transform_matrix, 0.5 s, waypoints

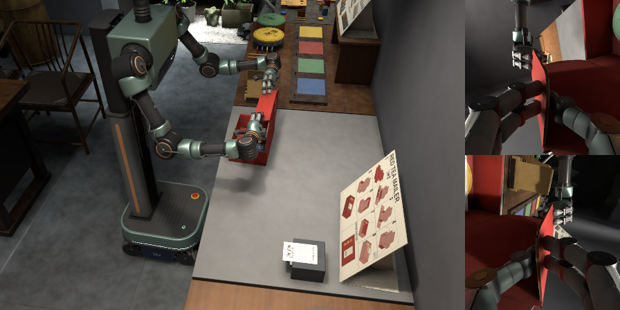R 541 -95 1034, 6 99 -13, -25 14 96, 0, tips 0 -8 145, 12 7 146, -12 7 147. L 545 95 1035, 2 -99 -13, 26 13 -96, 0, tips 0 9 144, 12 -7 146, -12 -7 146. Base. Camera 712 -1455 2054, -16 73 -67, 98 20 -1
right matrix: -0.966 -0.251 0.057 0.541 0.022 0.142 0.990 -0.095 -0.256 0.958 -0.132 1.034; gripper: 0.000; thumb: 0.000 -0.008 0.145; index: 0.012 0.007 0.146; middle: -0.012 0.007 0.147
left matrix: -0.966 0.257 0.017 0.545 0.017 0.128 -0.992 0.095 -0.257 -0.958 -0.128 1.035; gripper: 0.000; thumb: 0.000 0.009 0.144; index: 0.012 -0.007 0.146; middle: -0.012 -0.007 0.146
base: 0.000 0.000 0.000

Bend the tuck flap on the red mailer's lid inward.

right matrix: -0.885 0.462 -0.049 0.545 0.012 0.128 0.992 -0.125 0.465 0.877 -0.119 1.064; gripper: 0.024; thumb: 0.000 -0.022 0.145; index: 0.012 0.020 0.146; middle: -0.012 0.021 0.146
left matrix: -0.885 -0.458 -0.086 0.551 0.016 0.153 -0.988 0.125 0.466 -0.876 -0.128 1.063; gripper: 0.025; thumb: 0.000 0.021 0.145; index: 0.012 -0.022 0.146; middle: -0.012 -0.023 0.146
